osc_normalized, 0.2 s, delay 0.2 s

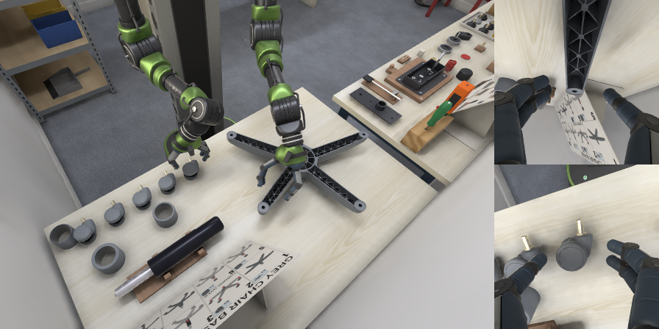R 408 -197 72, -10 0 -100, -2 100 0, 80, tips 0 -49 145, 12 48 146, -12 48 146. L 645 -4 116, 31 -53 -79, 86 50 0, 73, tips 0 45 146, 12 -44 147, -12 -44 147. Base. Camera 967 -295 855, -49 28 -83, 44 90 4

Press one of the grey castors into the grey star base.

[0.002, -0.004, -0.071, -0.004, 0.041, 0.000, -0.03, 0.000, 0.019, 0.000, 0.000, -0.017, 0.000, 0.000, -0.017, 0.000, 0.002, -0.005, -0.106, 0.000, 0.000, 0.000, 0.06, 0.000, -0.021, 0.000, 0.000, 0.020, 0.000, 0.000, 0.020, 0.000, 0.000, 0.000, 0.000]
